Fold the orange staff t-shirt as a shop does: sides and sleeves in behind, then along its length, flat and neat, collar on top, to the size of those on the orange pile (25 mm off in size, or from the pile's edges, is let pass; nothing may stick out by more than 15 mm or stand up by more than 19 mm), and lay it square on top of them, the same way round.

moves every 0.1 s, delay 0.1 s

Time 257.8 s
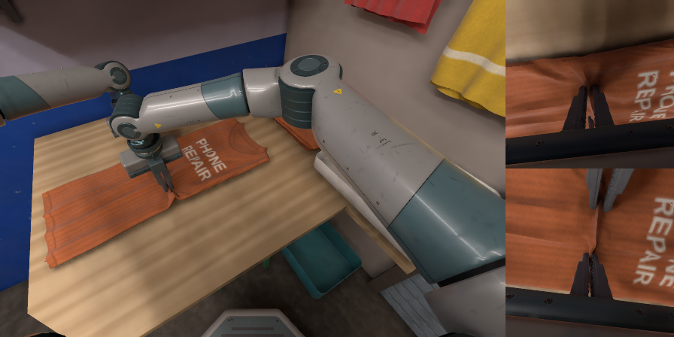C550 R440635344495600507583500556004e527551336 L427633365522593469583499556013e371553313 E500550

L500499499500500500495
hold
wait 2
L501500499500500500490
hold
hold
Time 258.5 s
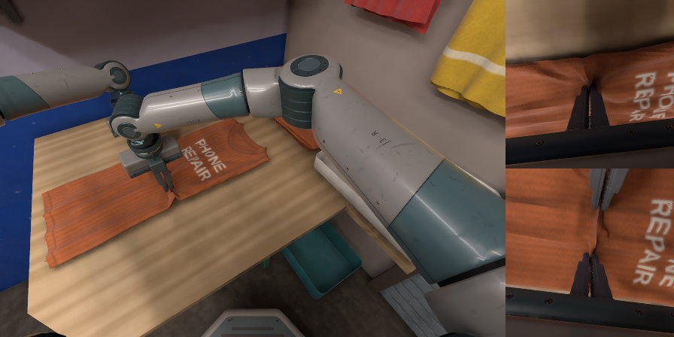C550 R440635344495600507583500556004e527551336 L427633365522593469583499556005e371553313 E500550

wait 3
R502501500501501500500 L501499499500501501500
R502498500501502499500 L500498499500502501500
R502494499 L500494498
R501489499501502499500 L500489498501502499500
R501483499502501499500 L501483498503501498500
R501479499 L501479498504500496500
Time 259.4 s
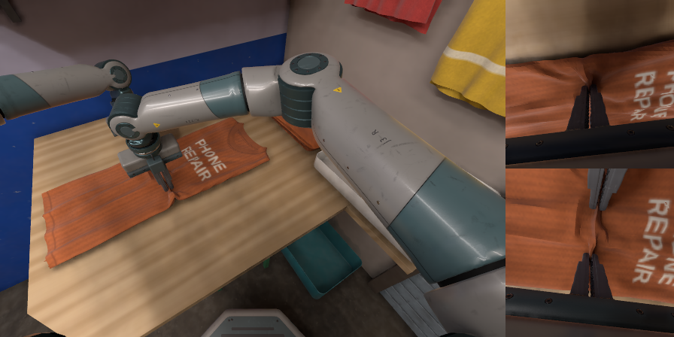C550 R441634344496600508584499554004e527550335 L427632365521593469584499554005e371552313 E500550

R501476498503500499500 L501477499505500496500
R501476498 L501476499505499495500
R502476498503499499500 L501476498505499495500
R502476498503499499500 L501476497506499494500
R503476498504499499500 L502475497506499494500
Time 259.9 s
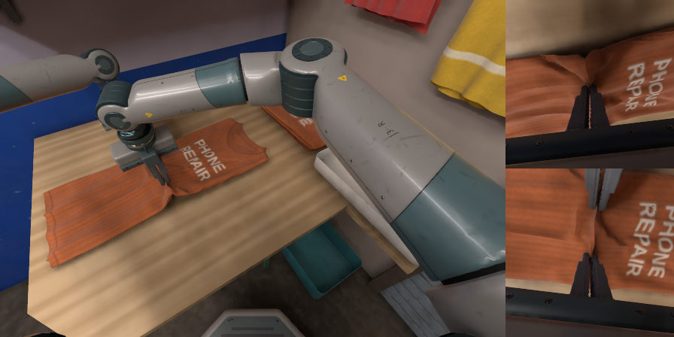C550 R441625344497599511584497554004e527544335 L427624364525593475584492554005e367550309 E500550

R502475498504499499500 L502475496507499493500e485493483
R503476497504499499500 L502475496507498493500e484492481
R503476497504498499500 L502476496508498493500
R503478497504498499500 L501478496508498493500
R503480497504498499500 L502480496507498494500
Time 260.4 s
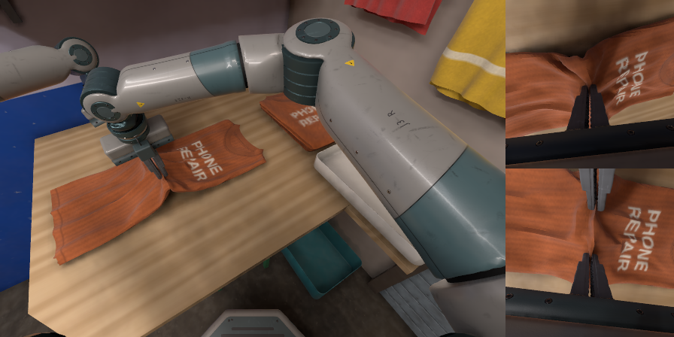C550 R441617343498599516583493555004e527538335 L427616363534593484582480554005e360547302 E500550

R503484498504499499500 L502483497506498495500
R502488498503499499500 L502487498505498496500
R502492498
hold
hold
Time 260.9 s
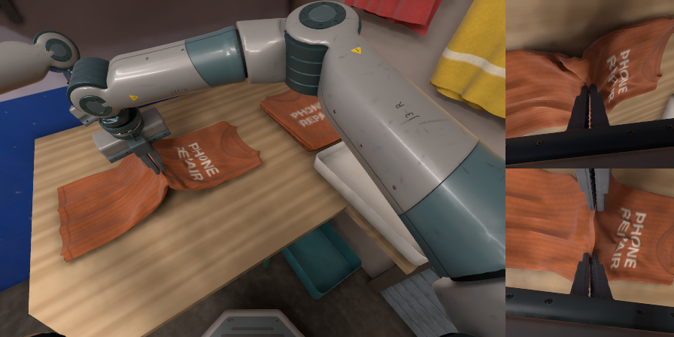C550 R442612343499598520582489556004e527533334 L428610363540591492579471554005e356547296 E500550

hold
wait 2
R501494499501499501500 L501493498502500499500
R501490498 L501489497504499497500
R502486497502498501500 L501485496506499496500
R503484496503498501500 L501483494507498494500
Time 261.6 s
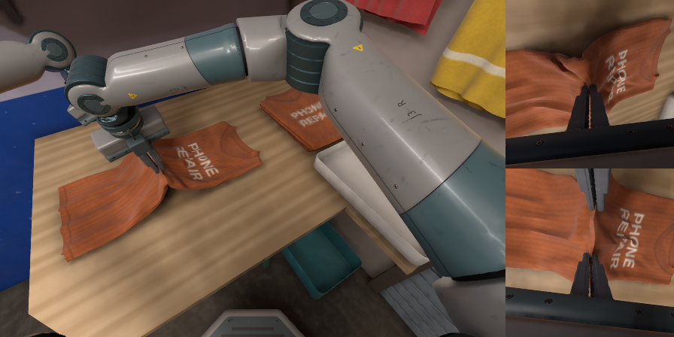C550 R442610342498598521582489557004e528531334 L428609362541591494578468554005e354547293 E500550

R504482495504497501500 L502481494508497493500
R505479495504497501500 L503480493509496492500
R506476494505496501500 L503477492511495491500
R506474493505496500500 L504474491512494491500
R507472493506496500500 L504472490512494490500
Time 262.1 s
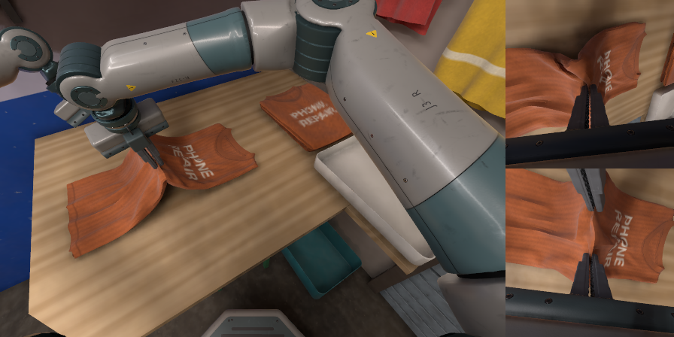C550 R443604341496597525580488559004e530527334 L428603361548587505573457553004e350547286 E500550

R507471493506495500500 L504470490512494490500
R507471493506495500500 L504471490512494491500
R507471493505495500500 L504471490511493492500
R507471492505495499500 L504471490510493493500
R507471492505495499500 L504471489509493493500
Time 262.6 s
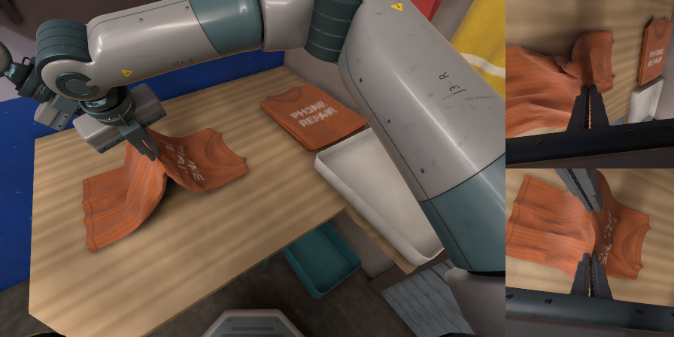C550 R445593339494594532576483563004e532519333 L429592358557579523563441551004e343547272 E500550

R508471492506494498500 L504470489508493493500
R508471493506494498500 L505471489508493494500
R509471493506494498500 L505471489507493495500
R509471493505494498500 L506471489507493496500
R510471493506493497500 L506471489506493496500
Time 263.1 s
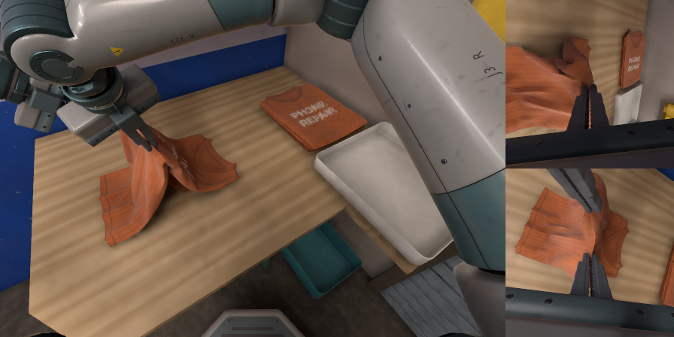C550 R448583337494592539571477567004e535511330 L430582354560571537553430549004e340547262 E500550

R510471493506493497500 L506470489506492496500
R510471493506493497500 L506471489505492496500
R510471493506493497500 L507471489505492497500
R510472494506493496500 L507472489505493497500
R510472494506493496500 L508472489505493497500
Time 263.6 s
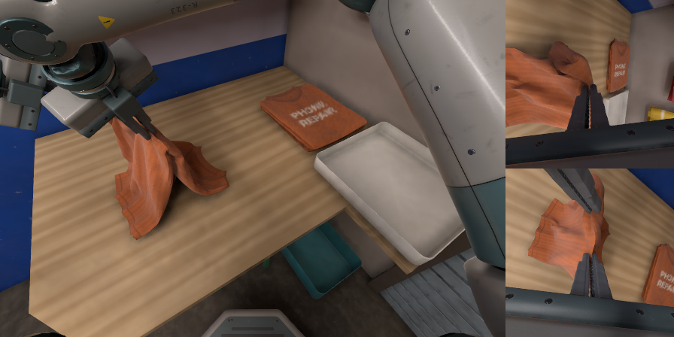C550 R451572335493589545564470570004e537503328 L432571350559565548544425549004e339546256 E500550

R510473495506493496500 L507472490504493497500
R511473495506494496500 L508473491504494497500
R513473496506494495500 L509474492504494497500
R514473497506494495500 L511474493504494497500
R516474499506494495500 L513474494504494497500
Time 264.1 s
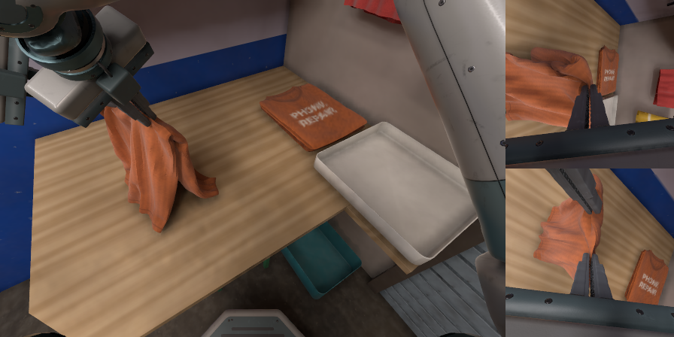C550 R455562333493586551556461573004e540496324 L434561347556560556537421548004e338545253 E500550

R518475500506494495500 L515474495503495497500
R519476501506495495500 L517475496503495497500e504490511
R519477502506495495500 L517476498503496497500
R519478502505496495500 L517478498503496498500
R518480502505496496500 L516480499502496498500
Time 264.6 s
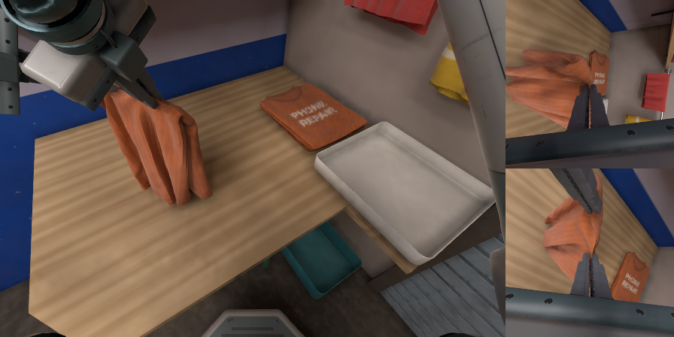C550 R461552334495582557548452574004e545489321 L440552346554556563531417547004e339542256 E500550

R517482502505496496500 L515482499502497498500
R516484503504497496500 L513484500502497498500
R514487502504497497500 L512486500
R512489502503498497500 L511488500501498499500
R510490501503498498500 L509491499501498499500
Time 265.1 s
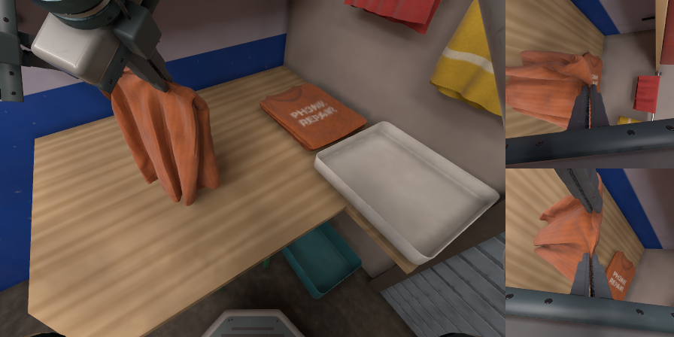C550 R467546335496579561541446573004e550485319 L444545346553553566527416546004e340538262 E500550

R508492501502499498500 L508493499
L506495499
hold
R502498499
hold
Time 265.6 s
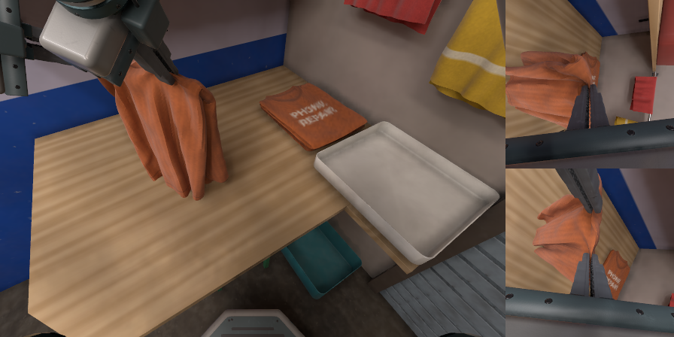C550 R469544336497578563539443572004e552484319 L447543346552553567526415546004e341536265 E500550

hold
hold
hold
hold
hold
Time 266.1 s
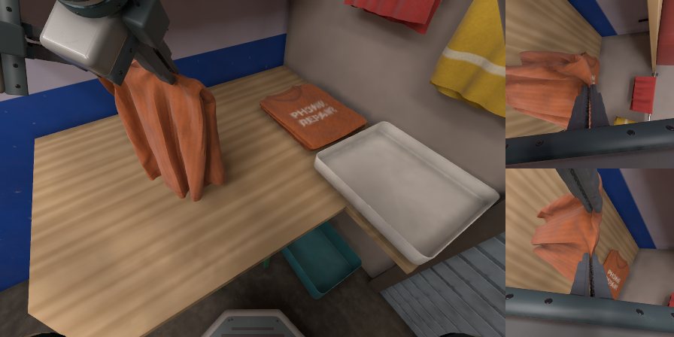C550 R469543336497578563539443572004e552484319 L447543346552552567526415546004e341536265 E500550

hold
hold
hold
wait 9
R504498502501498499500 L503498501500499499500
R507497505502496498500 L506497503500497498500
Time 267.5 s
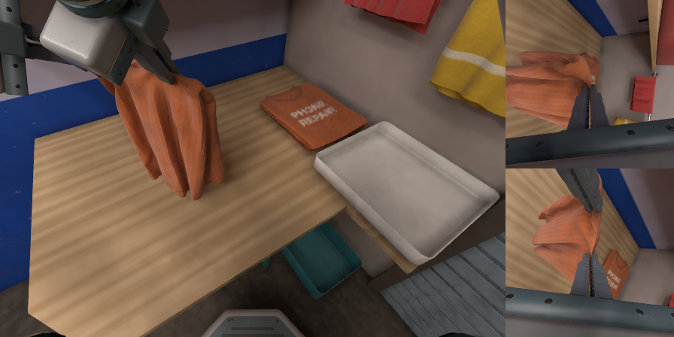C550 R469543336497578563539443572004e552484319 L447543346552552567526415546004e341536265 E500550

R512497510503495497500 L510497506501495498500
R516497514504493497500 L514497509502494498500
R520497518505492496500 L517497512503492498500
R523497523506491495500 L519497514503491497500
R525497528507489494500 L522497517503490497500e516487534
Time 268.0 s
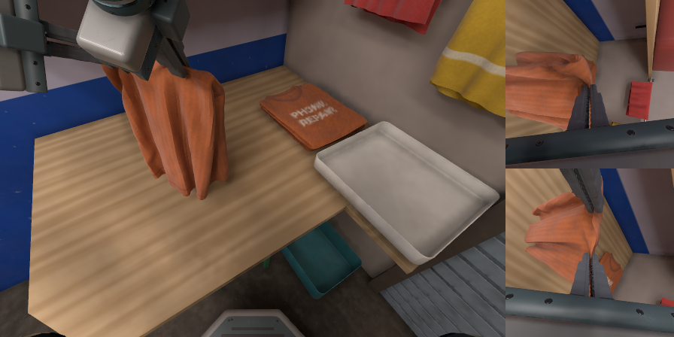C550 R474543341495575566531439572004e558485320 L451542350548550572520414547004e343535270 E500550

R527497532508488494500 L523497520504488497500
R527497536509487494500e543511506 L524497523505487497500
R528497538510486495500e545513505 L525496524506487496500
R526497540510486495500 L524497525507487496500
R524497540510486496500 L522497525507487497500
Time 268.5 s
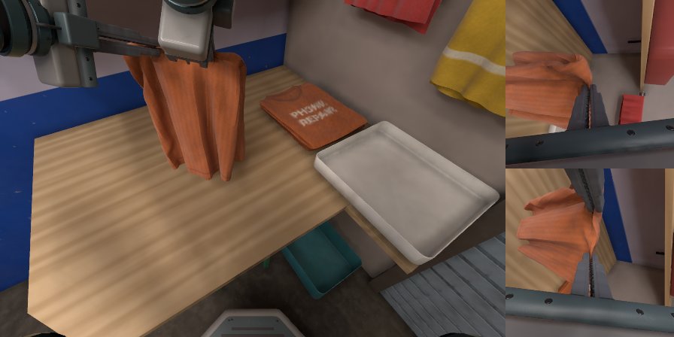C550 R483542354489568572515429569004e572488322 L459542358539545581510411545004e351529285 E500550

R522497540510486496500 L520497525507486497500
R519498540510486496500 L519498525507487497500
R517498541510487497500 L517498526508487498500
R516499542510487497500 L516499527508487498500
R514499544510487498500e537526503 L515499530509487499500
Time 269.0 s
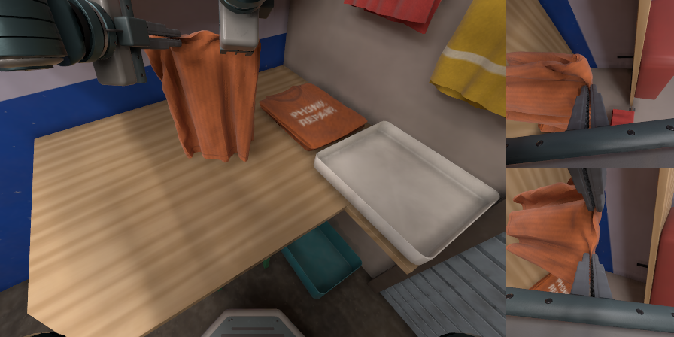C550 R490542370479560577499421561004e588495324 L466541368526536590500407537004e363527302 E500550

R513500547510486498500e535528503 L515500532509487499500
R511500549510486499500e532529503 L514500534509487500500
R509501550510487500500e528531504 L512501535510487500500
R506501551510487500500 L509501536510487501500e535505529
R503501550510488501500 L507502536510488501500e534509526
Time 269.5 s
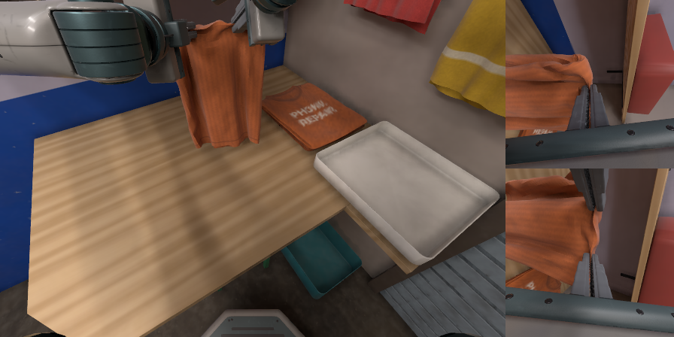C550 R494542388466551579488414550004e600505325 L470542381510526596494404526004e378528317 E500550

R499501549509488501500 L504502536509489502500e531509522
R496502547509489502500 L501502536509489502500e526510519
R492502545509490502500 L496503535509490503500
R489502542509491503500 L492503533509491503500
R486502538508492503500 L488503530508492503500
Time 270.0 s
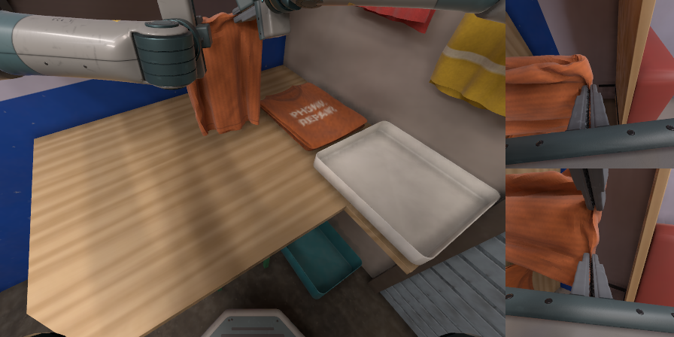C550 R493543407454542578483409538004e605515327 L471543396495514599494401514004e389530325 E500550

R483503533507493503500 L486503527507493503500
R482503529507494503500 L485504525506494503500
R483504526506495503500 L486505523506495503500
R485504524506496503500 L487505521505496503500
R486504521505497503500 L488504518505497503500
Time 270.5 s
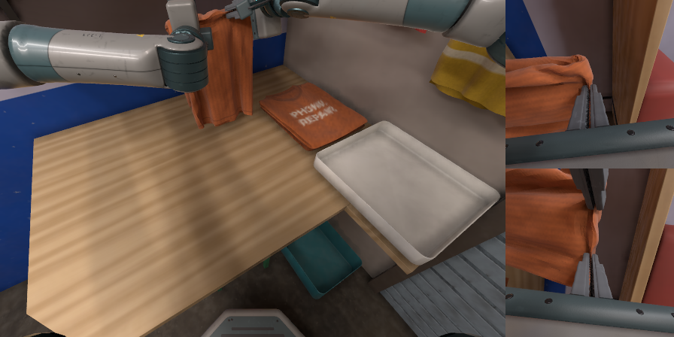C550 R487545420446533577483406529004e601524331 L466545406486506599497400505004e392534327 E500550

R488504518504497502500 L490504516504498502500
R490503515504498502500e487511507 L490503514504498502500e497504500
R492502512 L492502511e499503500
R494502509 L494501508
R496501506502500501500 L496500505
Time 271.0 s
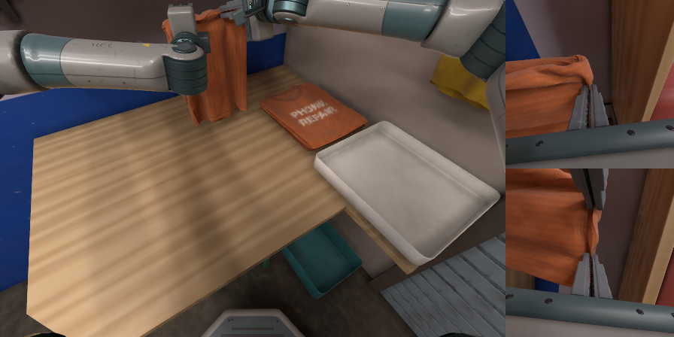C550 R482547427442528577485404524004e597529334 L462547412483501599499400501004e391537327 E500550

L498500502501500500500
hold
hold
hold
hold
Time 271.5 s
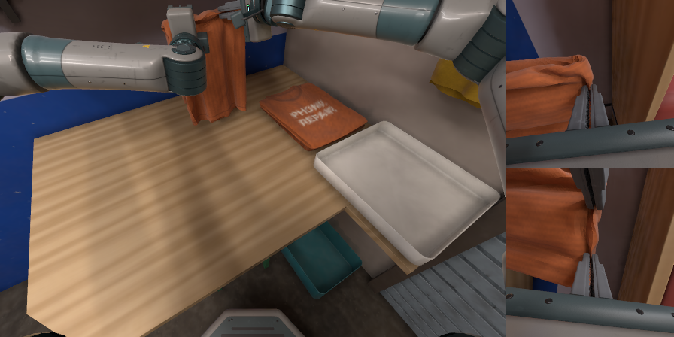C550 R481547428442527577486404523004e595530335 L461548414483500599499400500004e391537327 E500550

hold
hold
hold
hold
hold
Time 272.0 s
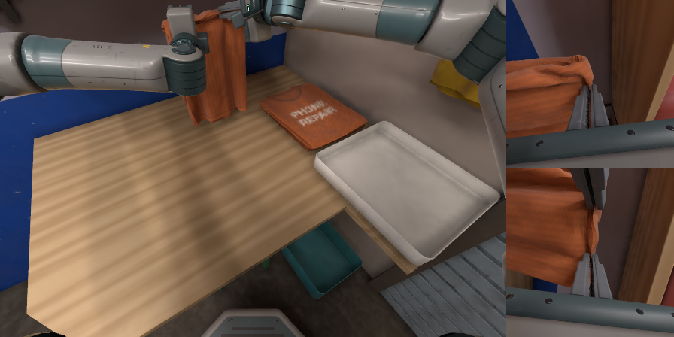C550 R481547428442527577486404523004e595530335 L461548414483500599499400500004e391537327 E500550

hold
hold
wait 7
R501503498499500500500 L500502499501500501500
R501507497 L500506498
R501513497 L500512498500500501500
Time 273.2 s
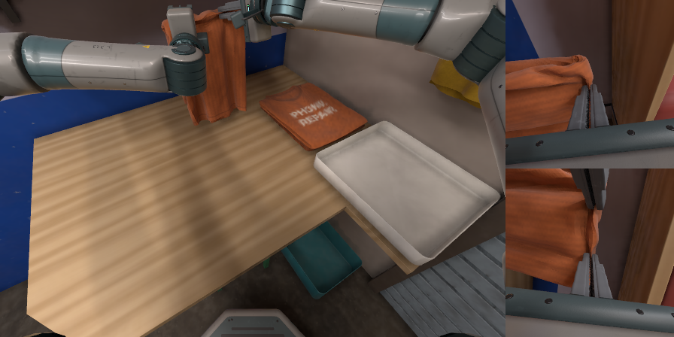C550 R482548428442528577486404524004e595530335 L461548414483500599500400500004e391538327 E500550

R502517497499500499500 L500516498499500500500
R503520494498500499500 L502519495498500499500
R506520490498500498500 L505520490496500497500
R510520482497500498500 L511520482494500496500
R515519475496500497500 L515519475492500495500e508504505
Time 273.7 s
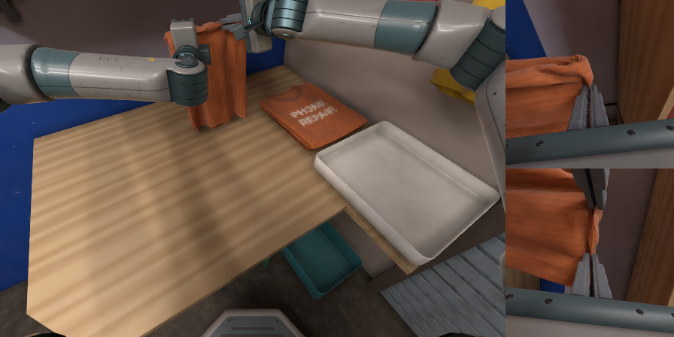C550 R483555426443530576484405526004e596534335 L462555412483503599498400503004e391541327 E500550

R518518471495499497500 L518518471492500495500
R519517469495499497500 L519516469491500495500
R519516469494499496500e521492490 L519515469491500495500
R518515469494500496500e520491490 L518515469491500494500
R518515469494500496500e518489490 L518515470491500494500
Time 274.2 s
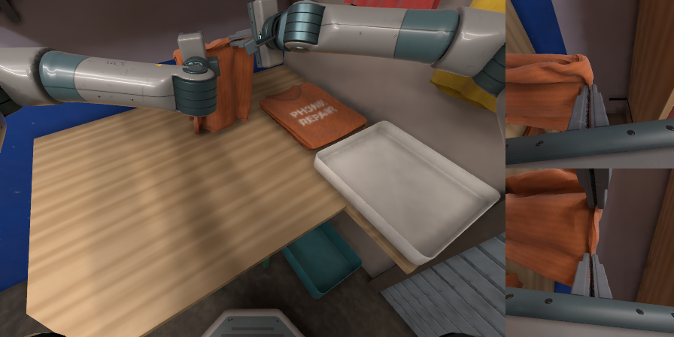C550 R489562416443537574481407532004e604534332 L468561402484515598492401514004e394542329 E500550

R518516470494500496500e516492491 L518516470491500494500
R517518470493500496500e516494491 L517518471491500494500
R517520472493500496500 L517519472490499494500
R515522473493500495500 L516521474490499494500
R515523474493500495500 L515522475490499494500
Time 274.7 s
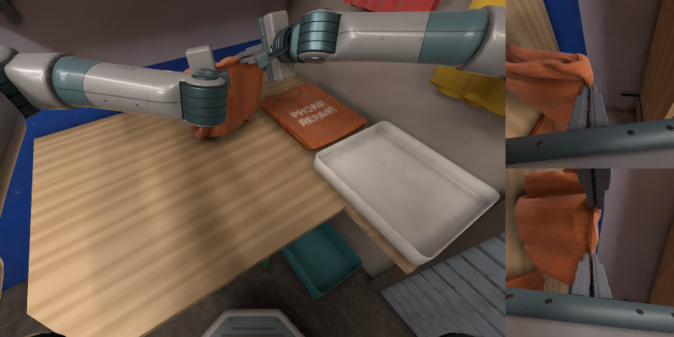C550 R496569405446545571476411539004e611532328 L475569391486528595484405526004e399545332 E500550

R515524474493500495500 L514524475490500494500
R514525474493499495500 L514525475490500494500
R514526475493500495500 L514526475490500494500e510513505
R514527476492500495500e509500495 L514527476490500494500e510507504
R514527476492500496500e509500495 L514526476490500494500e510499504
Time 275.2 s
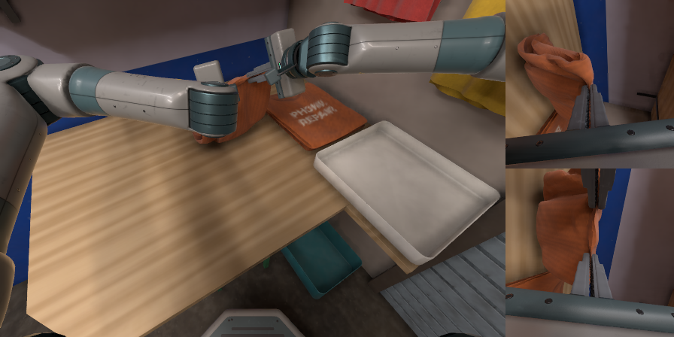C550 R501578396449555566471416547004e616531326 L480578382488541590477410538004e404550334 E500550

R514527476493500496500e507499496 L514526477490500494500e509494503
R514528475493500496500e508502496 L514527476490500494500e509491502
R514528476493500495500 L514527476490500494500e510490503
R513527476493500496500 L513527476490500494500e509489503
R513527476493500496500 L513527476490500495500e511489503
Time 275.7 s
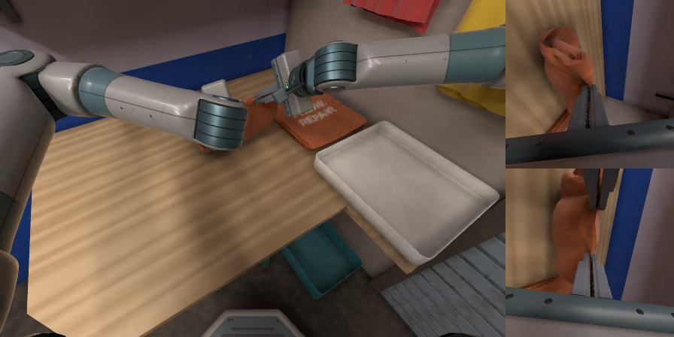C550 R507589387452563561467423554004e619532324 L486589374492553585470418549004e409549336 E500550

R513526476493500496500 L513526476491500495500e512488503
R514527476494500496500 L513527476491500495500e512489503
R513526476494499496500 L513527477491500495500e510490503
R513527476494499496500 L512527477491500495500e509497503
R513528477494500496500 L513528477492500495500
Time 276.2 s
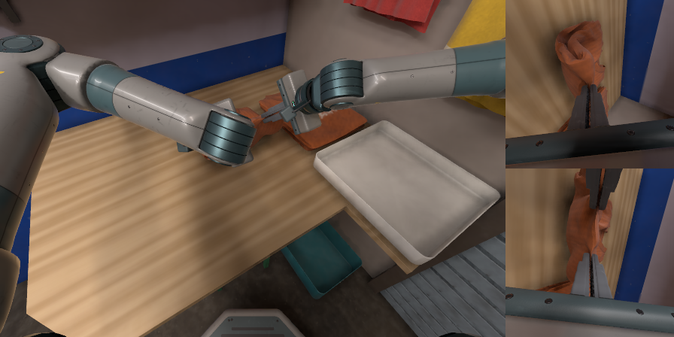C550 R512599379455570555463429560004e623534322 L491599365496563578465426557004e413544337 E500550

R513528477494500496500 L512529477492500495500
R513529477493500496500 L512529477492500495500
R512529477493500496500 L512528478492500495500
R512529478493500496500 L512528478492500495500
R512529479494500496500 L512528479493500495500
